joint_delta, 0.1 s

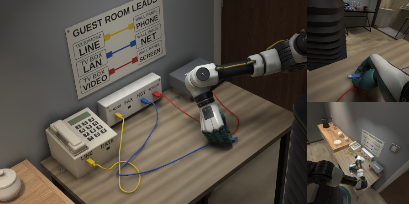R joints -3 41 95 86 -99 -57, 258 -319 15, -46 14 -88, 29 96 0, 5, tips 15 31 124, 16 59 126, 6 44 74, -10 40 66, -21 39 60. Torso joints 389. Base. Camera 661 890 1070, -11 -81 -57, -98 18 -7

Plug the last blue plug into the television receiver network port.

R500500500500500500495t502521493i504480491m500500497r500500497l501500497 B500500500
